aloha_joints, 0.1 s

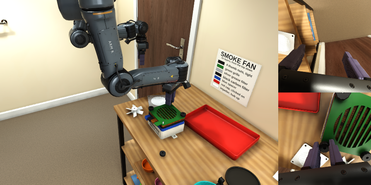R joints 2 0 -22 88 -68 -89 -46, 344 -51 909, 0 0 -100, -69 -72 0, 25. L joints -31 -8 14 129 5 -97 -21, 240 314 991, 0 0 -100, 0 100 0, 94. Torso joints 727. Base. Camera 89 -836 1482, 10 84 -54, 99 -12 0
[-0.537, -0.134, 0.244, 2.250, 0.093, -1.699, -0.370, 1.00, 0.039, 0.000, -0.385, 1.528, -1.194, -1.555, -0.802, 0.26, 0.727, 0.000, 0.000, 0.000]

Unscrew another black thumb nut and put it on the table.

[-0.536, -0.134, 0.245, 2.249, 0.093, -1.699, -0.370, 1.00, 0.042, -0.009, -0.374, 1.526, -1.226, -1.564, -1.276, 0.01, 0.727, 0.000, 0.000, 0.000]
